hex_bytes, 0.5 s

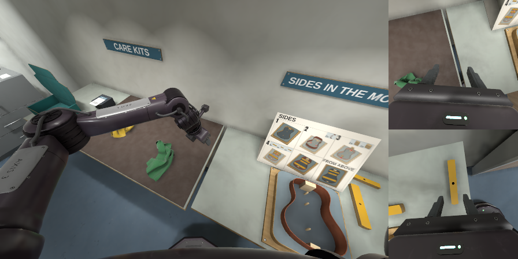R 666 651 -90, 21 97 -13, -52 0 -85, 48. L 37 507 414, 31 90 31, 71 0 -71, 70. Base. Camera 1561, 0 73 68, 100 0 0

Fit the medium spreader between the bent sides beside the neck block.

77D811A9180080080090B7FF8007FF8008008005DD800800800
